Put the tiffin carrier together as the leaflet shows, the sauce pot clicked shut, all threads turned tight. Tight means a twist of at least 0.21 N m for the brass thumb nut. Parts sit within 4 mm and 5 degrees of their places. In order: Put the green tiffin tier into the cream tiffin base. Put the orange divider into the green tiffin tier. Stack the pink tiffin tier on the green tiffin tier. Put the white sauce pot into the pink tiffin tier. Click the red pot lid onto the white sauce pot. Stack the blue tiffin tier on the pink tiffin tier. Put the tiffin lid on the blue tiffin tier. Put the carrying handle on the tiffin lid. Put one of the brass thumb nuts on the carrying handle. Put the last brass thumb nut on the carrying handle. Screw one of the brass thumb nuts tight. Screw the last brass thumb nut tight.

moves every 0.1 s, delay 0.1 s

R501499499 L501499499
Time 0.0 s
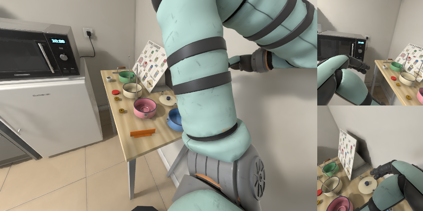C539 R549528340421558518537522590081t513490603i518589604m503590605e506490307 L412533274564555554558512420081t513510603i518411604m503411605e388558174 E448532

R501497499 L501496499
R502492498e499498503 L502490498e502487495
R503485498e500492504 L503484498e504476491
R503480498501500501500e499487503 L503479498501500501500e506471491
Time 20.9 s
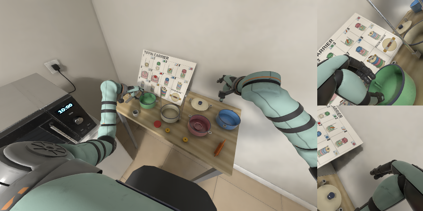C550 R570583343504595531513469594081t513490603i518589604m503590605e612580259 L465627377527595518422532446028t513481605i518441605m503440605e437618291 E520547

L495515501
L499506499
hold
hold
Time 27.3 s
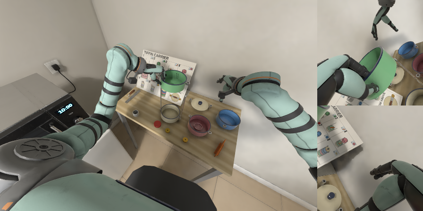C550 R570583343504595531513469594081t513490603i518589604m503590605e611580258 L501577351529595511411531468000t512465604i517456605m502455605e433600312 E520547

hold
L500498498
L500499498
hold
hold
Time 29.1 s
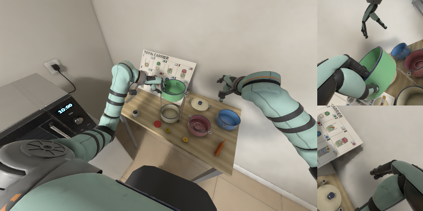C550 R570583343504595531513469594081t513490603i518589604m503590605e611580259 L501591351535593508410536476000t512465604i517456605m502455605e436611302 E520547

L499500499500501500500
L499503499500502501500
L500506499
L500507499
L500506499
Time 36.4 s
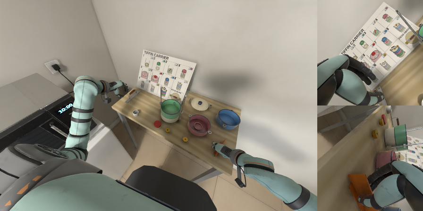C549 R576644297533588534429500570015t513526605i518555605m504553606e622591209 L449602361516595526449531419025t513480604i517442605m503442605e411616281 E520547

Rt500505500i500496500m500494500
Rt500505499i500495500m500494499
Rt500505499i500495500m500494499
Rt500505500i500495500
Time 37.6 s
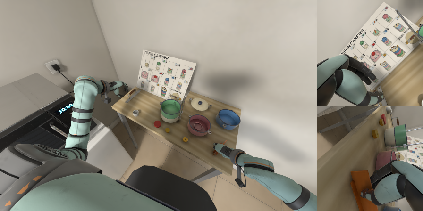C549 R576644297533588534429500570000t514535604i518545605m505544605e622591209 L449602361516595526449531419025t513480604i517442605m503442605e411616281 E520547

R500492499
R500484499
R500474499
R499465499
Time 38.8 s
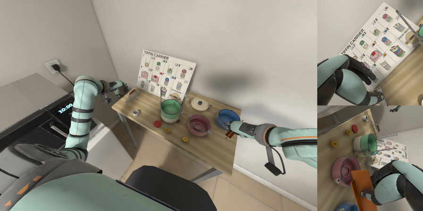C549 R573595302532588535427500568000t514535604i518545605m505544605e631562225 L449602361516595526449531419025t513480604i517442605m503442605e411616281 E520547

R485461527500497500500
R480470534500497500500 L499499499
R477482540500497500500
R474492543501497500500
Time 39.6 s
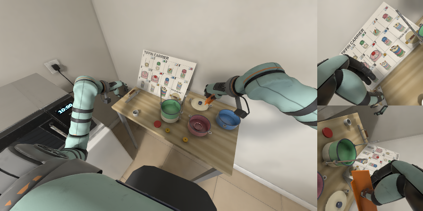C550 R551582335529589536421501561000t514535604i518545605m505543605e614560264 L449602360516595526449531419025t513480604i517442605m503442605e411616280 E520547

R458501527502497500500
R455502523502497501500
R453504518501497501500
R454510514501497500500m500485491
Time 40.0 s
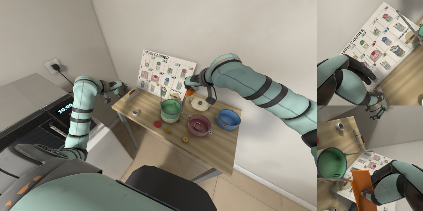C550 R531583346528589537418501558000t514535604i518545605m505543605e598561278 L449601360516595526449531419025t513480604i517442605m503442605e411615280 E520547

R459521511
R466533509501498501500
R477543506501497501500
R486548503
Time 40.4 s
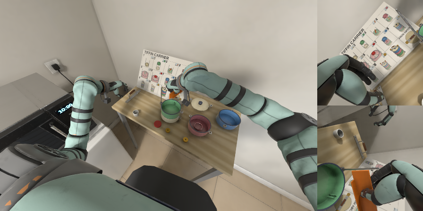C550 R516597351527588538416502555000t514535604i518545605m503543605e586569283 L449602360516595526449531419025t513480604i517442605m503442605e411615280 E520547

R493547500
R497542499501499501500
R500531498
R501518498
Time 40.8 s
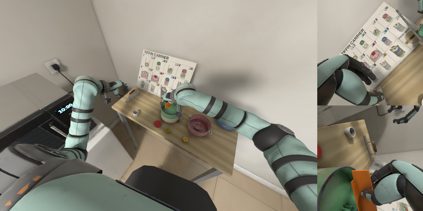C550 R514614351526588539416501554000t514535604i518545605m503543605e583579281 L449601360516595526449531419025t513480604i517442605m503442605e411615280 E520547

R501508498
hold
hold
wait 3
Rt503531481
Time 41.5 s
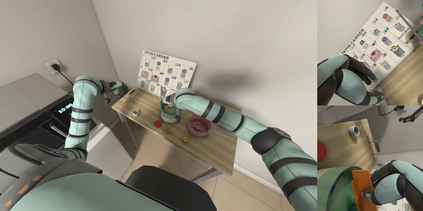C550 R514617351526588540416500554000t514535604i518545605m503543605e583581280 L449601360516595526449531419025t513480604i517442605m503442605e411615280 E520547

R501498499
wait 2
R501499498500499500500
R502499498501497500500
R502499498501493500500
R502500498501490501500
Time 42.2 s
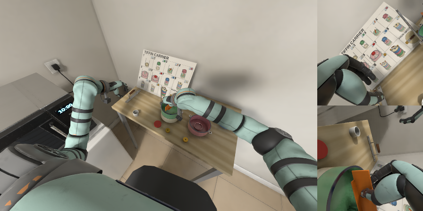C550 R515617351523588541413500549000t514535604i518545605m503543605e584580280 L449601360516595526449531419025t513480604i517442605m503442605e411615280 E520547

R502500499501490501500
R503500499501490501500
R502499499501492501500
R501499498500495501500
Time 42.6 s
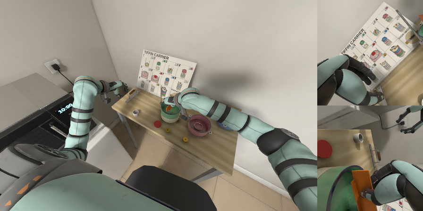C550 R515618351516588546407498536000t514535604i518545605m503543605e587580279 L449601360516595526449531419025t513480604i517442605m503442605e411615280 E520547

R501499498500498500500
hold
hold
R500500499
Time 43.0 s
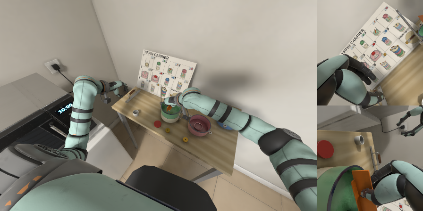C550 R515618351515588546406498535000t514535604i518545605m503543605e587579279 L449601360516595526449531419025t513480604i517442605m503442605e411615280 E520547

R500502498
R501503498
R501504498
R500504498t502530482i498481490m501485490
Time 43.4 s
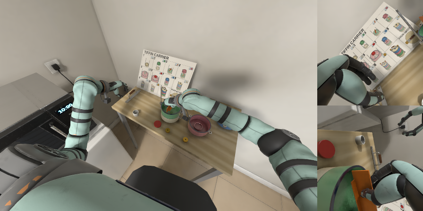C550 R515619351515588546406498535000t514535604i518545605m503543605e587580279 L449601360516595526449531419025t513480604i517442605m503442605e411615280 E520547

R500504499
R501505499
R501505498
R501504498
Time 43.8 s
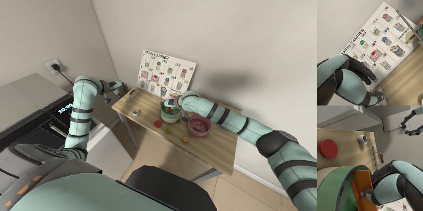C550 R515622351515588546406498535000t514535604i518545605m504543605e586582278 L449601360516595526449531419025t513480604i517442605m503442605e411615280 E520547

R500503499
R500503499
R501504498
R501504498
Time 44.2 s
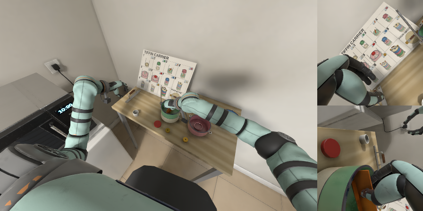C550 R515625351515588546406498535000t514535604i518545605m504543605e586583277 L449601360516595526449531419025t513480604i517442605m503442605e411615280 E520547

R500504499
R500504499
R501504498
R501504498
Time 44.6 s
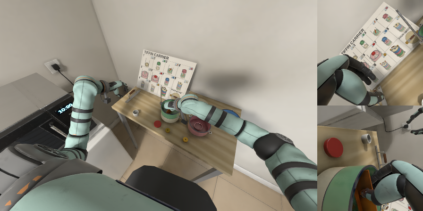C550 R515627351515588546406498535000t514535604i518545605m504543605e586584277 L449601360516595526449531419025t513480604i517442605m503442605e411615280 E520547

R501504499
R501504499
R501504499
R500504499
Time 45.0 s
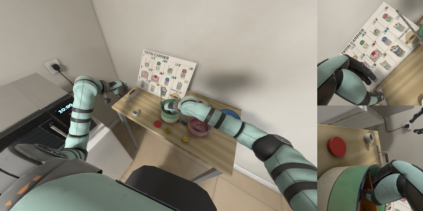C550 R515630351515588546406498535000t514535604i518545605m504543605e585586277 L449601360516595526449531419025t513480604i517442605m503442605e411615280 E520547

R500502498
R501501498
hold
hold
R501499499
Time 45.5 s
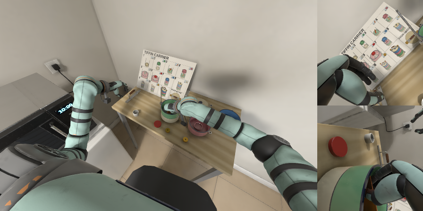C550 R515630351515588546406498535000t513535604i518545605m504543605e585586277 L449602361516595526449531419025t513480604i517442605m503442605e411615280 E520547

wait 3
R501498499
hold
Rm501484489
hold
R500499498t502527485i498483491m501486491
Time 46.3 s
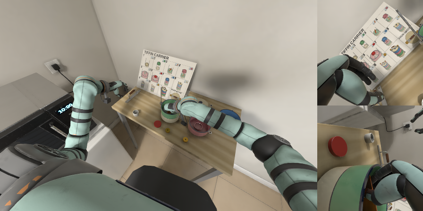C550 R515630351515588546406498535000t513535604i518545605m504543605e585586276 L449601360516595526449531419025t513480604i517442605m503442605e411615280 E520547

Rt500513495i499492497m501493497
Rt500499500i499500500m501500500
Ri500501500m500501500
Rt500499500i500502500m500502500
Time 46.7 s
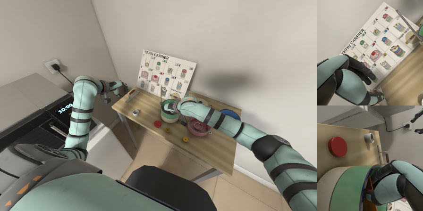C550 R515630351515588546406498535000t513533604i517546605m504544605e585586277 L449601360516595526449531419025t513480604i517442605m503442605e411615280 E520547

Rt500499500i500502500m500502500
Rt500497500i500504500m500504500
Rt500492500i500508500m500509500
Rt500492500i500507500
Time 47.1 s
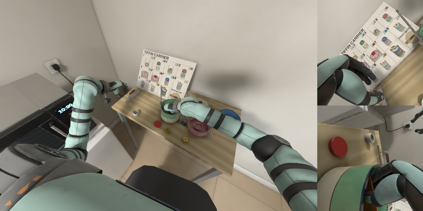C550 R515630351515588546406498535007t513530604i518551605m504548605e585586276 L449601360516595526449531419025t513480604i517442605m503442605e411615280 E520547

Ri500504500m500506500
hold
hold
R501498499
R501495499
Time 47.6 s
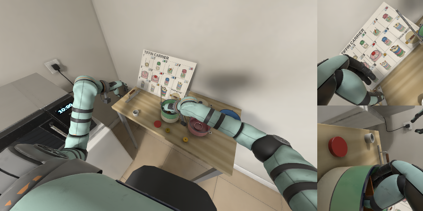C550 R515630351515588546406498535018t513524604i518555605m504554605e585586276 L449601360516595526449531419025t513480604i517442605m503442605e411615280 E520547

R501490499
R501479498
R501466498t500498500i500502500m500502500
R504464492500502502500t500495500i500505500m500505500
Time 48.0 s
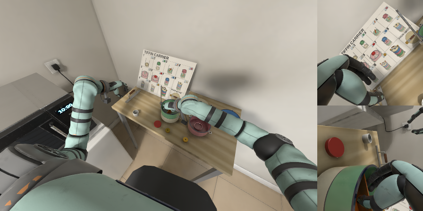C550 R515624351515588546406498535018t513524604i518555605m504554605e587582278 L449601360516595526449531419025t513480604i517442605m503442605e411615280 E520547

R509470482500505504500m500505500
R511482477499509505500
R511493477498513507500
R512499477499515508500
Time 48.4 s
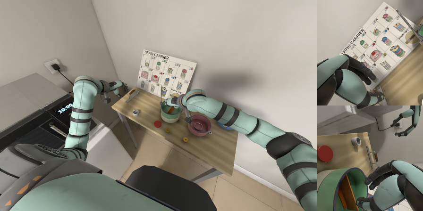C550 R518614344514589544411493544028t513519604i518560605m504559605e594582274 L449601360516595526449531419025t513480604i517442605m503442605e411615280 E520547

R513501475499516508500
R514503472499515508500
R516504471499515508500
R517504473499515508500
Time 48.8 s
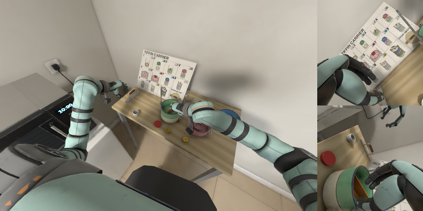C550 R524615333513591539425483564028t513519604i518560605m504560605e599592263 L449602360516595526449531419025t513480604i517442605m503442605e411615280 E520547

R518505475499515509500
R520506478498515508500
R522505480498516508500
R525506483499516508500
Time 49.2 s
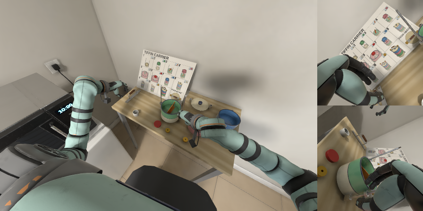C550 R532618323509593534444476580028t513519604i518560605m504560605e603600250 L449601361516595526449531419025t513480604i517442605m503442605e411615281 E520547

R528506486499515508500
R531506490499515508500
R532507495499515508500
R530507497499515508500
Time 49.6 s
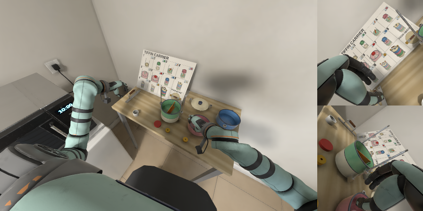C550 R543620318505595532465472589028t513519604i518560605m504560605e606603240 L449601361516595526449531419025t513480604i517442605m503442605e411615281 E520547

R528507498499515507500
R525509499499514506500
R522511499499511505500
R516511498500507504500
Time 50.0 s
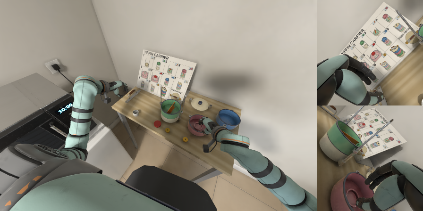C549 R556625317501596529491471595028t513519604i518560605m504560605e608606229 L449601361516595526449531419025t513480604i517442605m503442605e411615281 E520547

R509511498500504502500
R504507499
R501502499
hold
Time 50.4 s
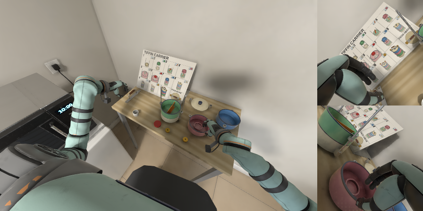C549 R560629317499596529497471596028t513519604i518560605m504560605e608607226 L449601361516595526449531419025t513480604i517442605m503442605e411615281 E520547

hold
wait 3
R499499500
hold
hold
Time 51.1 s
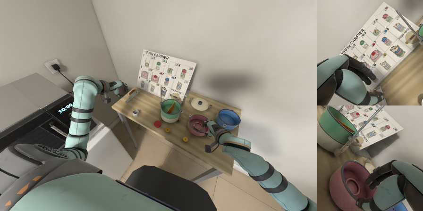C549 R560629317499596529497471596028t513519604i518560605m504560605e608607226 L449601361516595526449531419025t513480604i517442605m503442605e411615281 E520547

R500504499
R501511499
R501519498e499502495
R500522498
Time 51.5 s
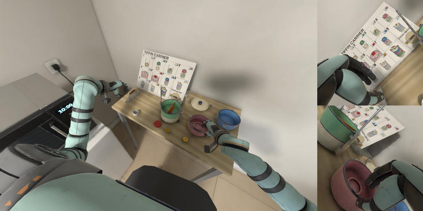C549 R560633317499596529497471596028t513519604i518560605m504560605e607608225 L449601361516595526449531419025t513480604i517442605m503442605e411615281 E520547

R501518499
R500512499
hold
R500500499
